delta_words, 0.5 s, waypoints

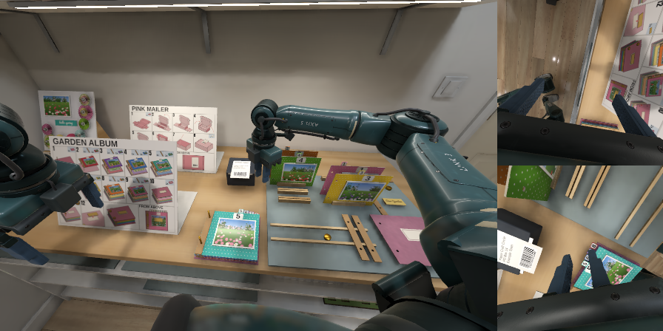R 44 360 416, 1 100 0, 58 0 -81, 26. L -345 289 185, -16 99 2, 10 0 99, 108. Base. Camera 509, 0 61 80, 100 0 0

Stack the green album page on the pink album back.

R right 129 up 46 away 86 cw 35 L right 0 B500500500
